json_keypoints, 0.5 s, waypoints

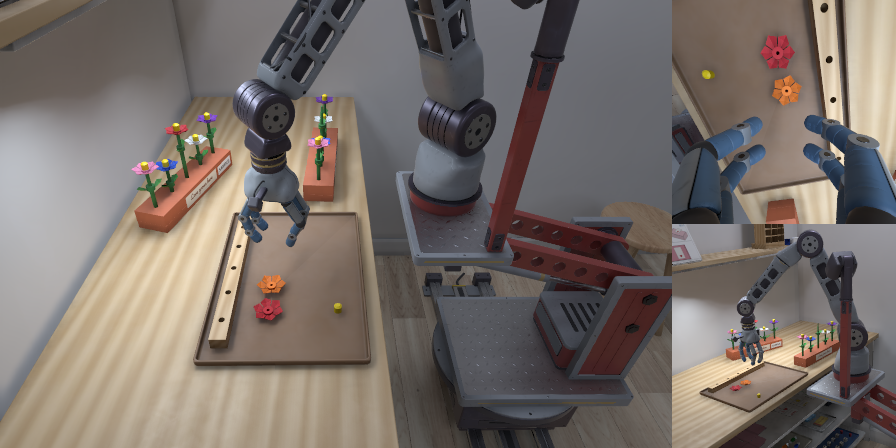R 679 241 118, -1 -4 -100, 98 -20 0, 46, tips 18 -31 146, 18 31 146, -18 31 147, -18 -31 147. Base. Camera 576 927 658, -1 -80 -60, -100 1 1
{"arm": {"points": [679.6, 245.5, 238.4, 646.5, 247.9, 118.4, 711.2, 234.5, 118.5], "thumb": [18.1, -31.2, 146.2], "index": [18.4, 30.8, 146.5], "middle": [-18.4, 30.6, 146.6], "ring": [-18.4, -30.5, 146.5]}, "base": [0.0, 0.0, 0.000]}

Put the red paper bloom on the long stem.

{"arm": {"points": [693.6, 342.3, 172.0, 661.0, 348.4, 52.1, 725.2, 334.0, 51.9], "thumb": [18.1, -31.3, 146.2], "index": [18.4, 30.5, 146.0], "middle": [-18.4, 30.0, 147.1], "ring": [-18.4, -30.0, 147.0]}, "base": [0.0, 0.1, 0.000]}
